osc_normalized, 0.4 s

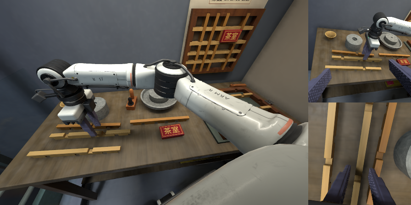R 487 85 855, 0 0 -100, 93 -37 0, 40. L 273 334 1132, 64 -54 -55, -39 -84 37, 128. Base. Head -26 42. Camera 145 -36 1241, 67 -32 -67, -43 -90 0

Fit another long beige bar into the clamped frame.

[-0.004, 0.000, -0.212, 0.013, -0.006, -0.001, 0.38, 0.000, 0.000, 0.000, 0.000, 0.000, 0.000, -1.00, 0.000, 0.000, 0.000, 0.000, 0.000]
